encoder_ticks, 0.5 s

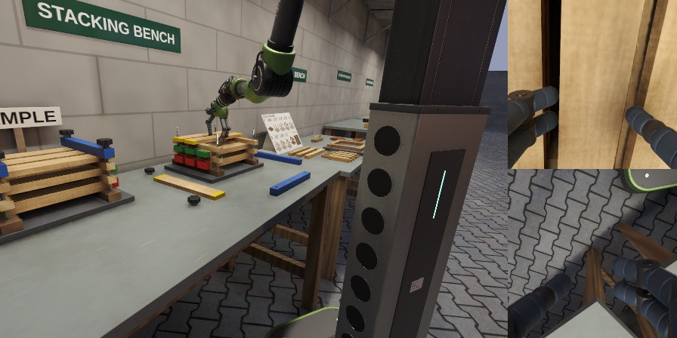R joints 40 -12 128 -31 -90 -133, 295 -476 257, 0 0 -100, 9 100 0, 34, tips 0 -26 146, 12 25 147, -12 25 147. L joints -3 18 75 -31 -52 -138, 668 242 159, 14 8 -99, 87 46 17, 56, tips 0 37 145, 12 -36 146, -12 -36 146. Torso joints 816. Base. Camera -494 616 354, 86 -42 -28, -43 -90 4
2507,1917,3503,1691,1020,535,34,0,-26,146,12,25,147,-12,25,147,2009,2249,2897,1699,1462,475,56,0,37,145,12,-36,146,-12,-36,146,816,0,0,2048

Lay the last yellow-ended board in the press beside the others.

2507,1917,3503,1691,1020,535,34,0,-27,146,12,25,147,-12,25,146,2013,2242,2993,1718,1370,446,73,0,45,145,12,-44,146,-12,-44,147,816,0,0,2048
